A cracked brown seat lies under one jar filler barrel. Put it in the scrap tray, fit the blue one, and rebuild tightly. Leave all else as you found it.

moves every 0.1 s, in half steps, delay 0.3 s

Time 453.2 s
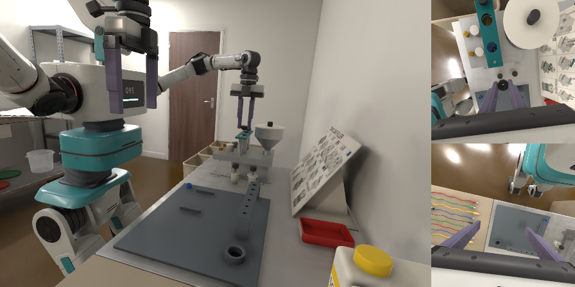C515 R458521375500600500524500597128e404478329 L535545470500600501586501449028e487480527

L501558470498604500500e515530487
L500560478498606500500
L498562484500606500500
L499564486500604500500
L501564488498604500500
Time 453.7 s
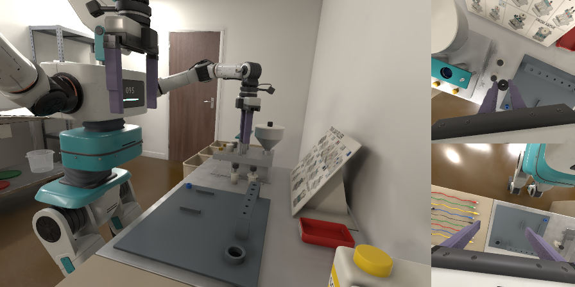C515 R458521375500600500524500597128e404477329 L535559460500600500502500400028e492489522

L499564490498606500500
L499564494500606500500
L501564494500604500500
L501566494500604500500e504532496
L500570496498602500500
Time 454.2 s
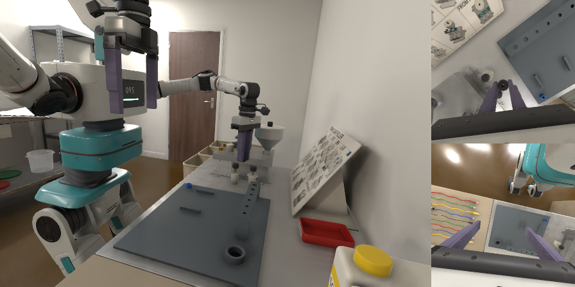C515 R458521375500600500524500597128e404477329 L535577457500600500416500445028e496501520

L500570498500592500500
L500566500500562500500
L500556500500530500500
L500544500500512500500
L500532500
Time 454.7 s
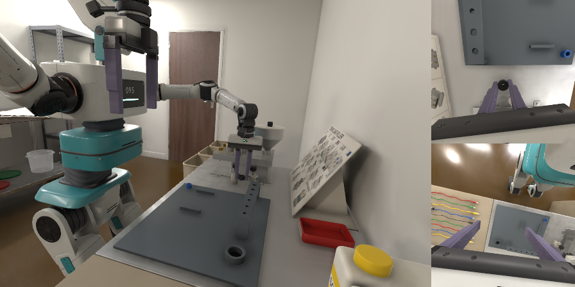C515 R458521375500600500524500597128e404477329 L535596456500600500404500527028e497511519

L500516500
hold
hold
L500500500500500500514
hold
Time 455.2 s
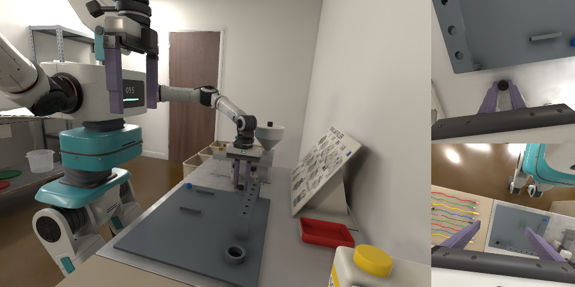C515 R458521375500600500524500597128e404477329 L535603456500600500405500532028e497515518

hold
hold
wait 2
L500496500
L500478500
L500454500
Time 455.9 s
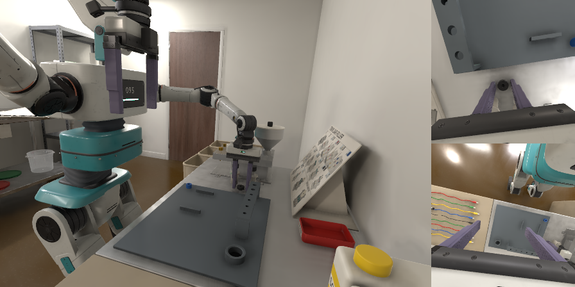C515 R458521375500600500524500597128e404477329 L535603456500600500405500532042e497515518

L500424502498506500500
L501400506500516500500
L503384512500528500500
L502378518500538502500
L503376530502540502500e484442521
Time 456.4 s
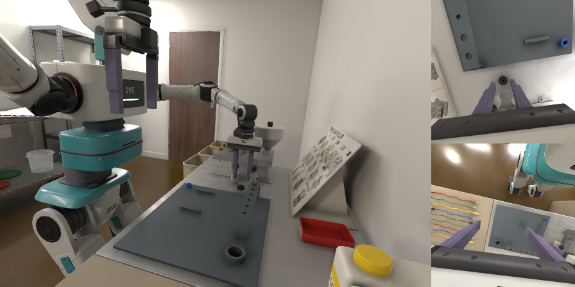C515 R458521375500600500524500597128e404477329 L535587457500600500407500537042e497507521

L504380543502542500500
L500390560500542500500
L499402576500542502500
L497422596502542502500
L498442610502540500500
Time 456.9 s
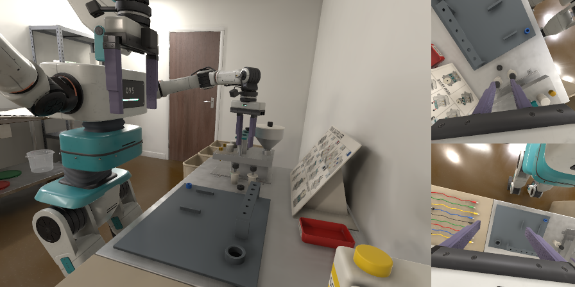C515 R458521375500600500524500597128e404478329 L535554467500600500428501569042e492493529

L507466619502540500500
L516484624502542502500e470506563
L531500623502542502500e475510552
L543508621502542500500e484516537
L547518617502540500500e490516525
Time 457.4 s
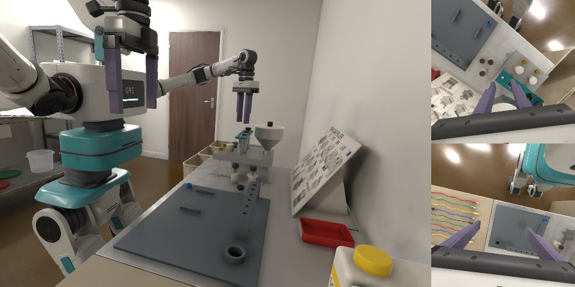C515 R458521375500600500524500597128e404478329 L537540497500600500461500592042e484491548

L546528611502536500500
L536542590502526500500
L522556564502514498500
L511554531
L503542510
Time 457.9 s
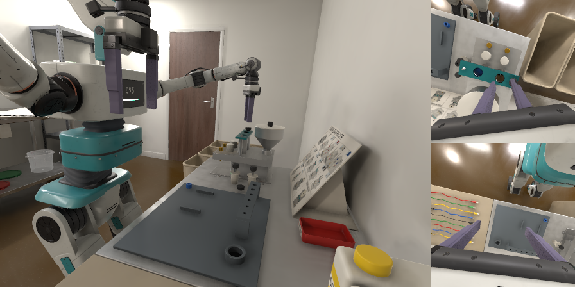C515 R458521375500600500524500597128e404478329 L549546527499600500494500600042e482496555

L500522500
L500506498500500500500
hold
hold
L500500500500500500460
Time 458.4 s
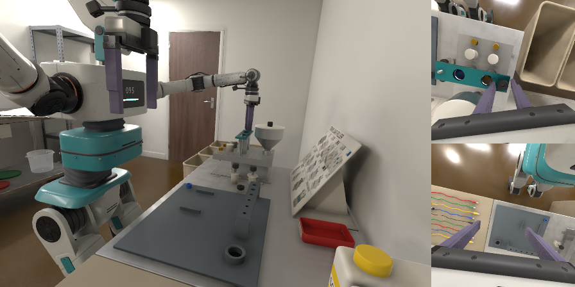C515 R458521375500600500524500597128e404478329 L550555532500600500496500600042e481500558

L500500500500500500460
L500500500500500500460
L500500500500500500470
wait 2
L500500500500482500500
L500500500500450500500
L500500500500422500500
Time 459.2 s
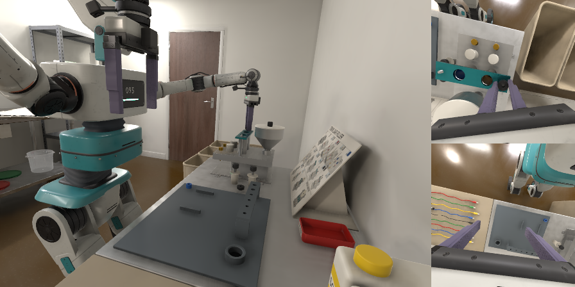C515 R458521375500600500524500597128e404478329 L550555532500600500496500600028e481500558

L500500500500402500500
L500500500500392500500e498492500
L500500500500390500500
L500500500500390500500
L500500500500390500500
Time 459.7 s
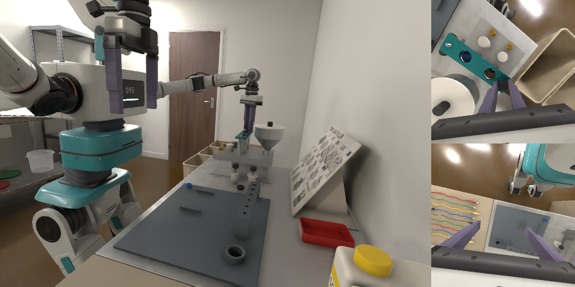C515 R458521375500600500524500597128e404477329 L550555531500600500437500577028e481500558

L500500500500392500500
L500500500500392500500
L500500500502390500500e498492498
L500500500502390500500
L500500500500390500500
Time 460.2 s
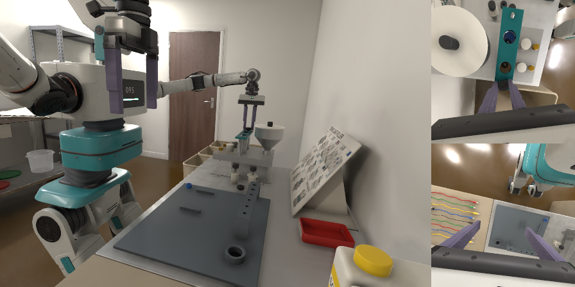C515 R458521375500600500524500597128e404477329 L550555531500600500401500484028e481499558

L500500500500390500500
L500500500500390500500
L500500500500390500500
L500500500502390500500e498490498
L500500500502390500500
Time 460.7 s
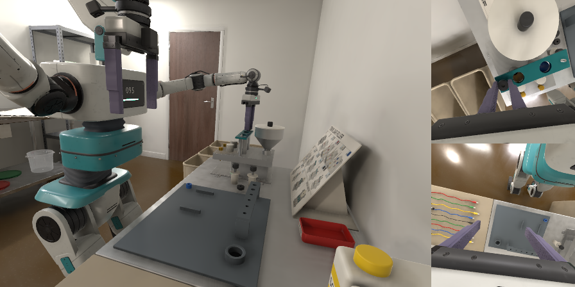C515 R458521375500600500524500597128e404478329 L550555531500600499465499406028e481498557

L500500500502390500500
L500500500502390500500
L500500500502390500500
L500500500502392500500
L500500500500392500500e498490498
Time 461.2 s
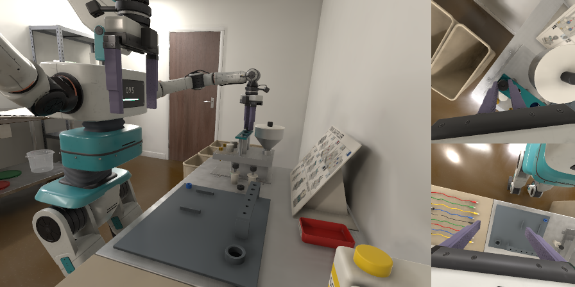C515 R458521375500600500524500597128e404477329 L550555532500600499564499423028e480497558

L500500500500390500500
L500500500500390500500
L500500500500390500500
L500500500500414500500
L500500500500460500500
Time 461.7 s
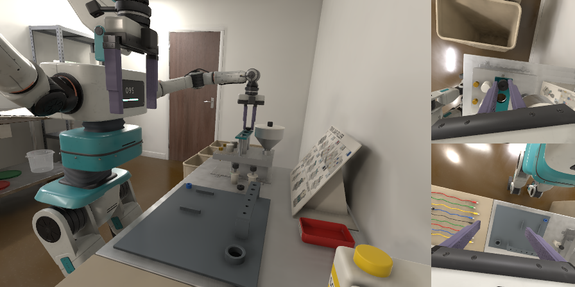C515 R458521375500600500524500597128e404478329 L550555532500600500599500517028e480496557

L500500500500490500500
hold
hold
L500500500500502500512
L500500500500504500500
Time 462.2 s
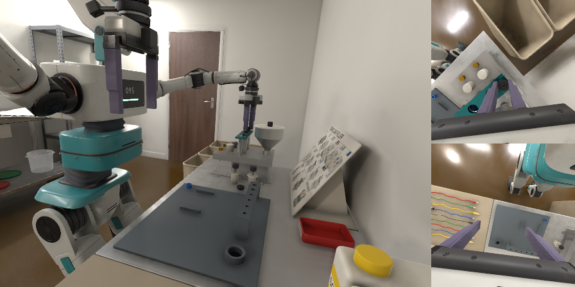C515 R458521375500600500524500597128e404478329 L550555532500600500579500562028e480495557

L500500500500508500500
L500500500500518500500
L500500500500554500500
L500500500500594500500
L500500498500610500500
L500500498500612500500e502498498
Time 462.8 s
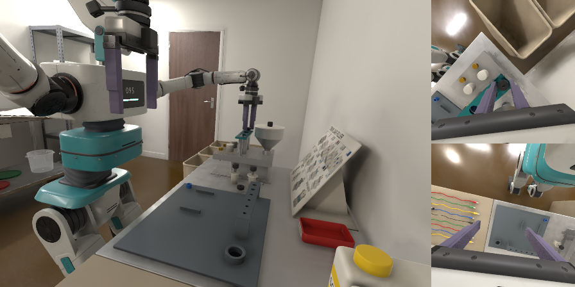C515 R458521375500600500524500597128e404478329 L550555532500600500586500551040e480496557

L500502500500614500500
L500500500500614500500
L500500500500612500500
L502500500500612500500
L500500500500614500500
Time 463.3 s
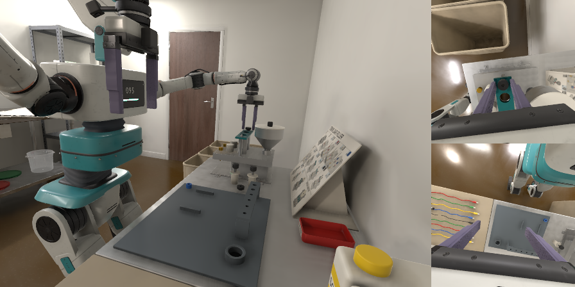C515 R458521375500600500524500597128e404478329 L550555531500600500587500451040e480497557

L500500500500614500500
L500500500500612500500e500498500
L500500500500612500500
L500500500500614500500
L500502500500614500500
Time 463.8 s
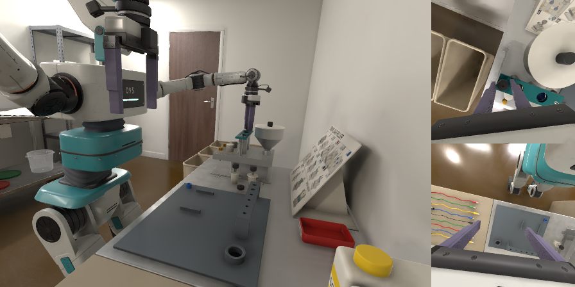C515 R458521375500600500524500597128e404477329 L550555531500600500498500400040e480498557

L500500500500612500500
L500500500500612502500
L500500500500614502500e498498498
L500500500500614500500
L500498500500614500500
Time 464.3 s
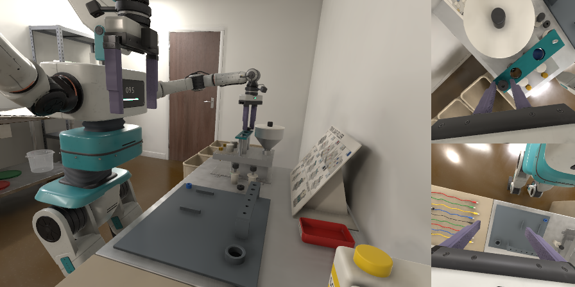C515 R458521375500600500524500597128e404477329 L550555531500600500411500455040e481499558

L500500500500612500500
L500502500500612502500
L500500500500614502500
L500500500500614500500
L500500500500604500500e496496502
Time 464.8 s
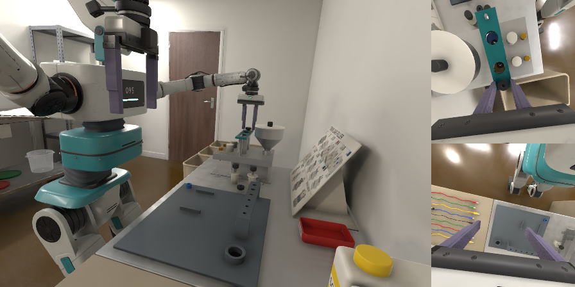C515 R458521375500600500524500597128e404478329 L550555531500600500419500558040e481500557

L500500500500564500500
L500498500500522500500
hold
hold
L500500500500498500460
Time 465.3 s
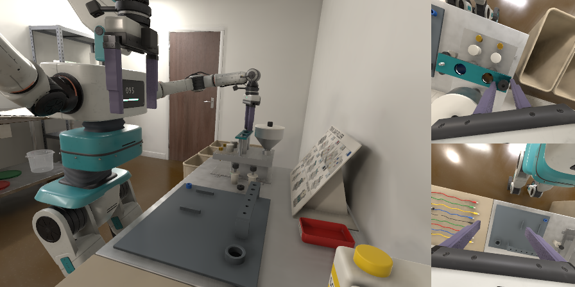C515 R458521375500600500524500597128e404478329 L550555531500600500488500599040e481500557

hold
L500500500500494500500
L500500500500480500500
L500500500500442500500
L500500500500406500500
L500500500500390500500
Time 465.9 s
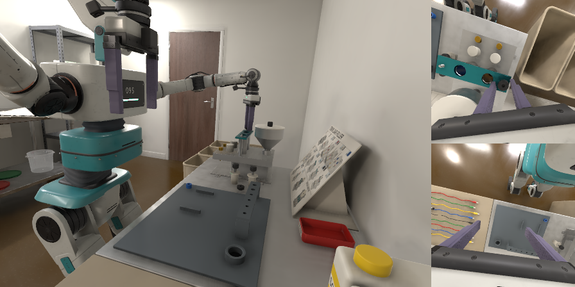C515 R458521375500600500524500597128e404478329 L550555531500600500484500599040e481500557

L500500500500386500500
L500500500500384500500
L500500500500384500500e498492500
L500500500500386500500
L500500500502386500500
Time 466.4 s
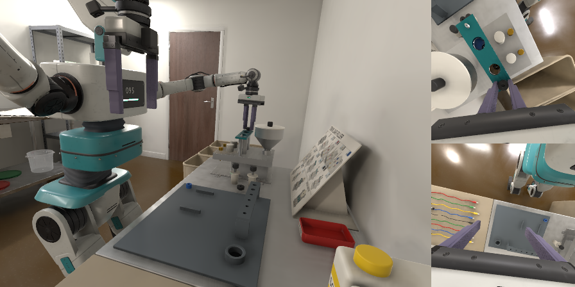C515 R458521375500600500524500597128e404478329 L550555531500600500411500546028e481500557

L500500500502384500500
L500500500500384500500
L500500500500386500500
L500500500500386500500e498492500
L500500500502384500500
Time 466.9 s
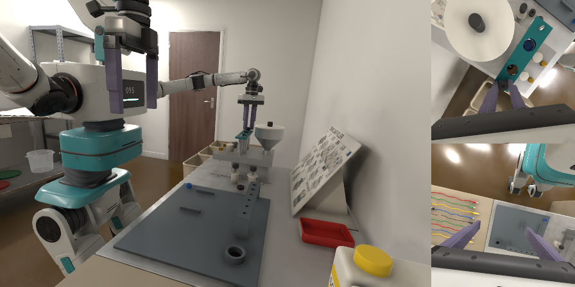C515 R458521375500600500524500597128e404478329 L550555531500600500419499442028e481499557

L500500500502384500500
L500500500502386500500
L500500500502386500500
L500500500502386500500e496492500
L500500500502384500500
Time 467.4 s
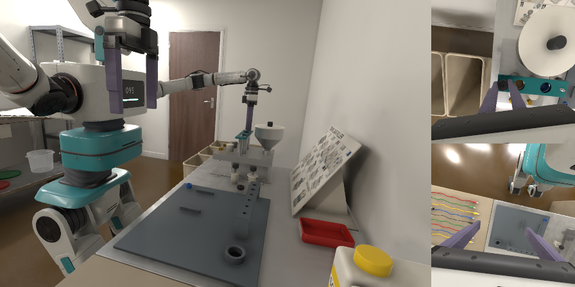C515 R458521375500600500524500597128e404478329 L550555532500600499515499401028e480498557

L500500500502384500500
L500500500502386500500
L500500498500386500500
L500500498500384500500e500490496
L500500498500384500500
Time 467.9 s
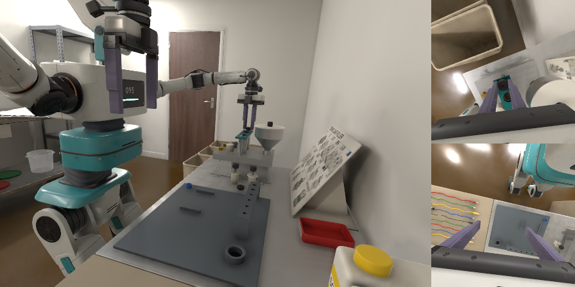C515 R458521375500600500524500597128e404478329 L550555532501600500595499468028e480497558

L500500500500394500500
L500500500500434500500
L500500500500476500500
hold
hold
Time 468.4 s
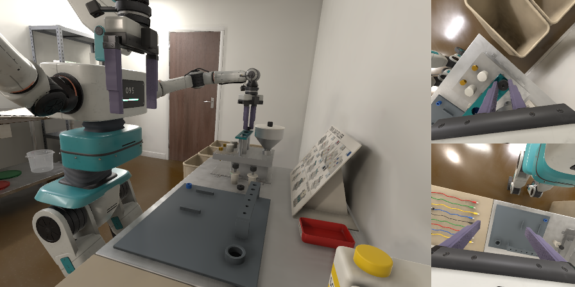C515 R458521375500600500524500597128e404478329 L550555532500600500576500564028e480495557

L500500498500502500512
L500500498500504500500
L500500500500508500500
L500500500500518500500
L500500500500556500500
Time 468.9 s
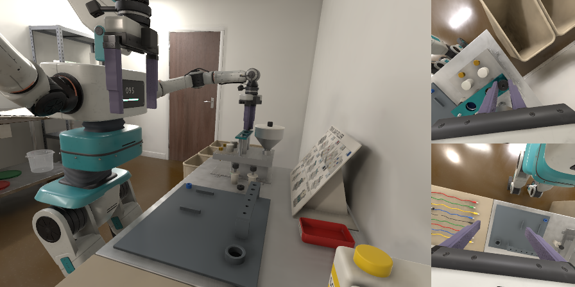C515 R458521375500600500524500597128e404478329 L550555531500600500574500567040e480495557

L500500502500594500500
L500502502500612500500
L500500500500614500500e500500500
L500500500502614500500
L500500500500616500500
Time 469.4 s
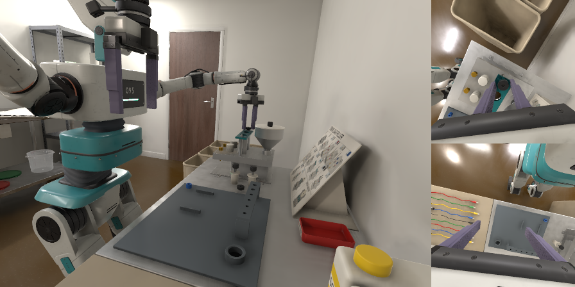C515 R458521375500600500524500597128e404478329 L550555532500600500599500510040e480496558

L500500500500616500500
L502500500500614500500
L500500500500614500500
L500500500500616500500e500498500
L500500500500616500500
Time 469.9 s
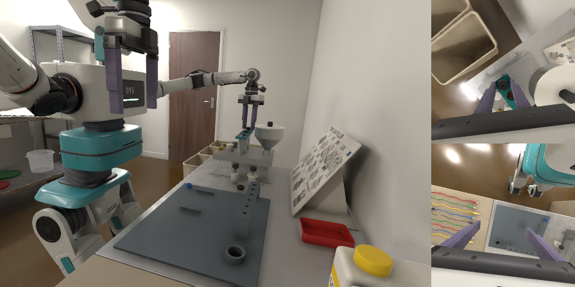C515 R458521375500600500524500597128e404478329 L550555532500600500554500416040e480497557

L500500498500614500500
L500500500500614500500
L500500500500616500500
L500500500500616500500
L500500500500614502500
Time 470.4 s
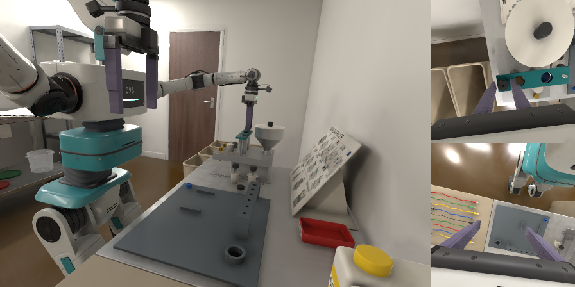C515 R458521375500600500524500597128e404478329 L550555531500600500450500414040e480498558

L500500500500614502500e498496498
L500500500500614500500
L500500500500614500500
L500500500500616500500
L500500500500616500500
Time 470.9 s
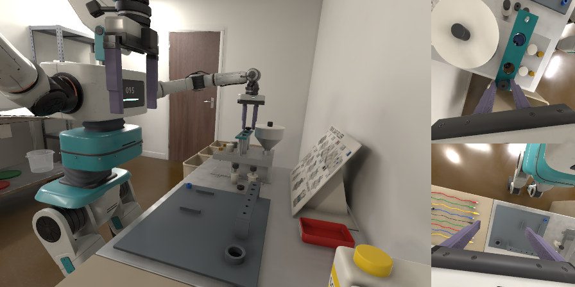C515 R458521375500600500524500597128e404478329 L550554531500600500400500506040e481499557

L500500500500614500500
L500500502500614500500
L500500502500608502500
L500502500502566502500
L500500498502522500500
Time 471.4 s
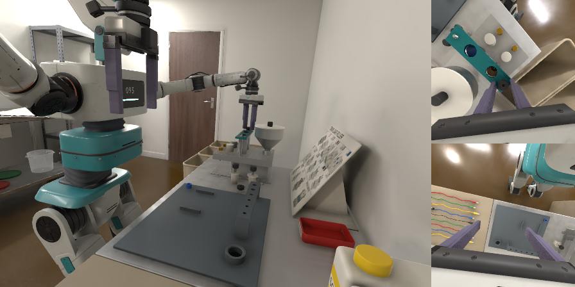C515 R458521375500600500524500597128e404478329 L550554532500600500460500592040e481500558

hold
hold
L500500500500498500460
L500500500500496500500
L500500500500492500500
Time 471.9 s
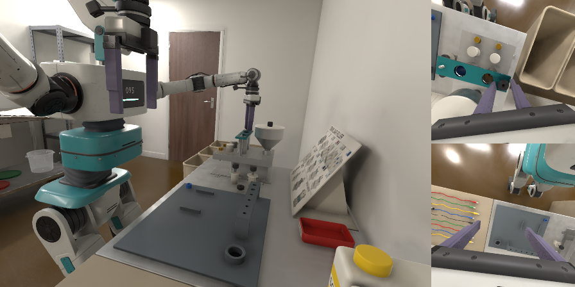C515 R458521375500600500524500597128e404478329 L550554531500600501489499599040e481501557

L500500500498482500500e496492502
L500500500498444500500
L500500500500406500500
L500500500500388500500
L500500500500386500500
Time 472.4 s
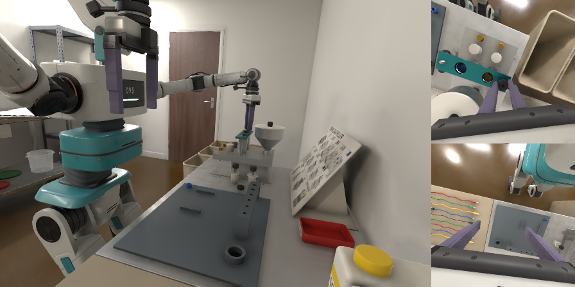C515 R458521375500600500524500597128e404478329 L550555532500600500467500594028e481500557

L500500500500386500500
L500500500500384500500
L500500500500384500500e498492500
L500500500502386500500
L500500500502386500500
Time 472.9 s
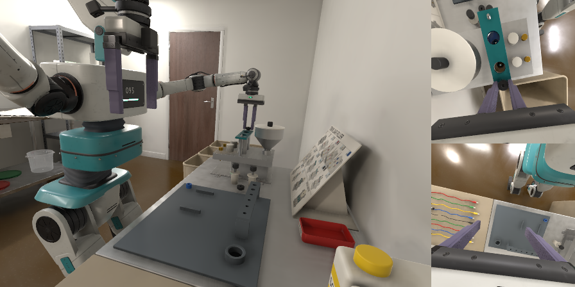C515 R458521375500600500524500597128e404478329 L550554531499600500401499515028e481500557

L500500500500384500500
L500500500500384500500
L500500500500386500500
L500500500500386500500e498488500
L500500500502384500500
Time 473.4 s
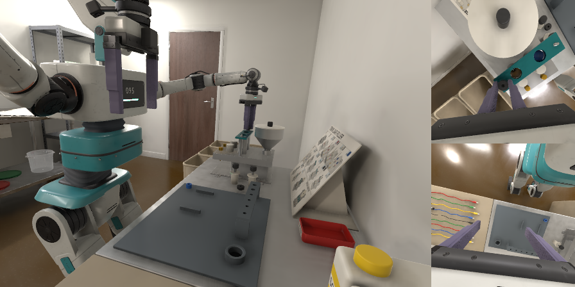C515 R458521375500600500524500597128e404478329 L550554532500600499442499419028e481499557

L500500500502384500500
L500500500500386500500
L500500500502386500500
L500500500502384500500
L500500500502384500500
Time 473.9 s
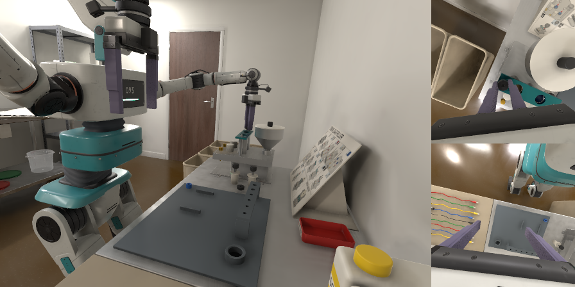C515 R458521375500600500524500597128e404478329 L550554532500600499546499411028e480497557

L500500500502386500500
L500500500500386500500e498490498
L500500500500384500500
L500500500502384500500
L500500500500392500500
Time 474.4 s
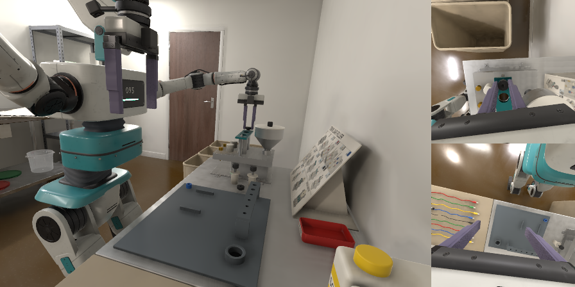C515 R458521375500600500524500597128e404478329 L550554532500600500600500500028e480496557

L500500500500434500500
L500500500500478500500
hold
hold
L500500500500500500512
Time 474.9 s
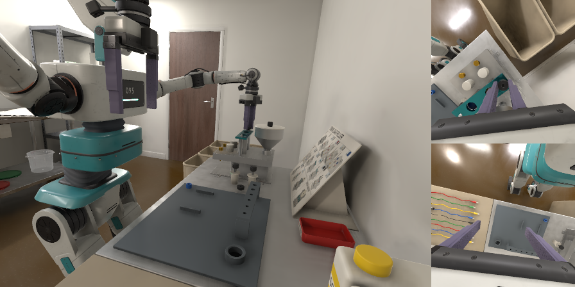C515 R458521375500600500524500597128e404478329 L550554532500600500574500568028e480495557

L500500500500502500500
L500500500500508500500
L500500500500520500500
L500500500500556500500
L500500500500594500500
L500500500500612500500
L500500500500614500500e500498500
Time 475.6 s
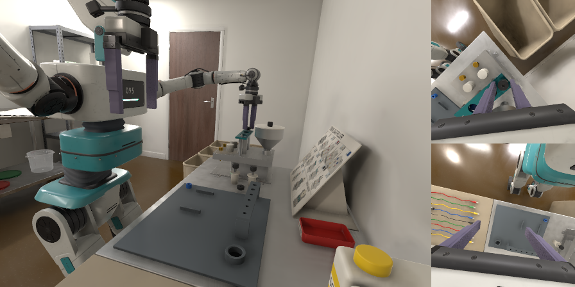C515 R458521375500600500524500597128e404478329 L550554531500600500587500550040e480496557

L500500500500614500500
L500500498500614500500
L500502500500614500500
L500500500500616500500
L500500500500616500500
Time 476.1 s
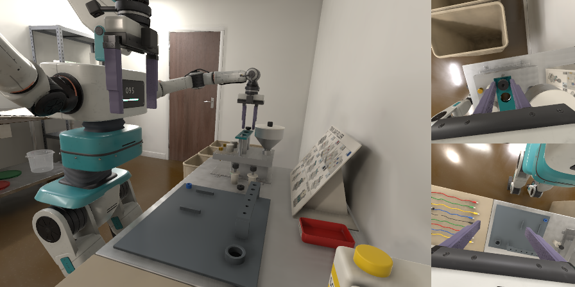C515 R458521375500600500524500597128e404478329 L550554531500600500585500447040e480496557

L500500500500614500500
L500500500500614500500e500498500
L500500500500616500500
L500500500500616500500
L500500500500614502500
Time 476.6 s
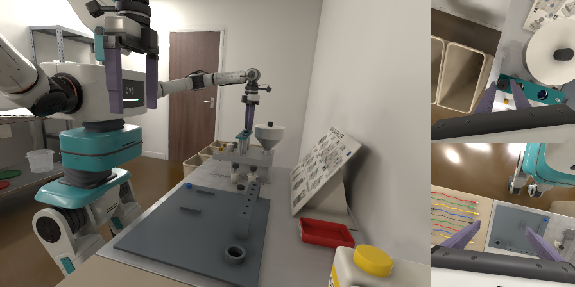C515 R458521375500600500524500597128e404478329 L550554531500600500491500400040e480498557

L502500500500614500500
L500500500500614500500
L498500500500614500500
L500500500500614502500e502498496
L500500500500616502500
